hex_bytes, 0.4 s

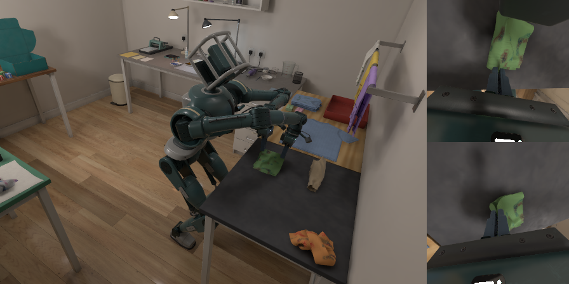R 409 757 1013, -20 97 -17, -48 -25 -84, 4. L 314 758 1068, -3 96 -28, -53 -25 -81, 3. Base. Camera 1592, 4 57 82, 100 -6 0

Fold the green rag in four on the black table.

82A69A8E2800800800FFF7EC69E8DB800800800F40800800800
